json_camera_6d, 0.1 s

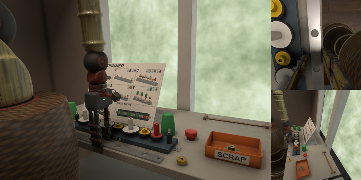R -120 176 709, 4 98 21, -54 20 -82, 43. Camera 338, -4 -98 -21
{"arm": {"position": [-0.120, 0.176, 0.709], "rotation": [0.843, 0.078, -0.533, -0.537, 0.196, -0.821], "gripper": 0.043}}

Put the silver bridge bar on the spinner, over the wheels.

{"arm": {"position": [-0.120, 0.176, 0.709], "rotation": [0.843, 0.078, -0.532, -0.536, 0.199, -0.820], "gripper": 0.022}}
